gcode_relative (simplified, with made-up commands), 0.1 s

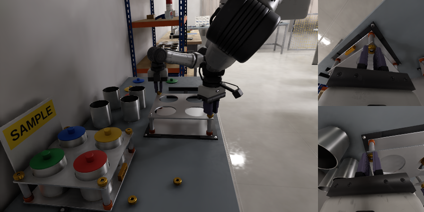R 444 -66 111, 0 0 -100, -99 12 0, 12. L 243 203 115, 0 -1 -100, 84 55 0, 17. Base. Camera 421 908 471, 3 -91 -42, -100 0 -5

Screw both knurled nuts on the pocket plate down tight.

T1 G91 G1 X0.4 Y-0.2 Z2.5 A0.0 B0.0 C0.0 S12.0
